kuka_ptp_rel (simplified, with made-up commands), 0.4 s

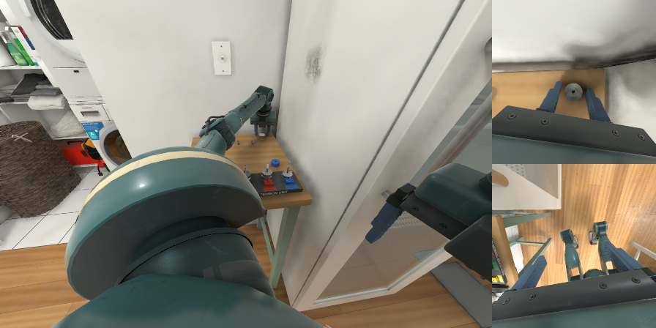R joints 111 5 -77 105 -66 98 -76, 283 56 167, 0 0 -100, 0 -100 0, 110. L joints 62 66 -35 45 52 -85 27, 461 727 18, 17 27 -95, 85 -53 0, 46. Torso joints 255. Base. Head 65 36. Camera 67 79 378, 34 73 -59, 90 -43 0

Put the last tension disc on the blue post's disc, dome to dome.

L: PTP_REL {A1 -0.14, A2 -0.01, A3 0.02, A4 0.00, A5 0.05, A6 0.14, A7 0.09}
L: GRIP(37.7)
